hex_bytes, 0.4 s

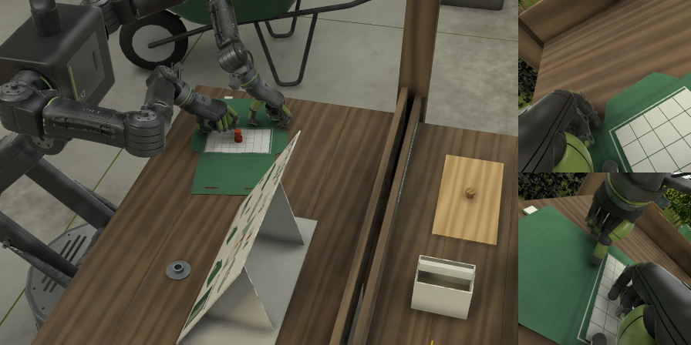R -154 1242 1614, 18 98 -1, 98 -18 -10, 27, tips 16 18 106, 16 76 108, 6 44 74, -10 40 66, -21 39 60. L -23 1250 1637, -7 99 -14, -99 -5 10, 27, tips 16 -17 106, 16 -75 107, 6 -43 74, -10 -40 66, -22 -39 60. Base. Camera 1248, -3 65 76, 100 4 0

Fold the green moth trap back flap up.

7FC77A6F785C804801B5D80080080080080080080080080080080080080080080080F7D17A6800800800BA8800800800800800800800800800800800800800800800800800800
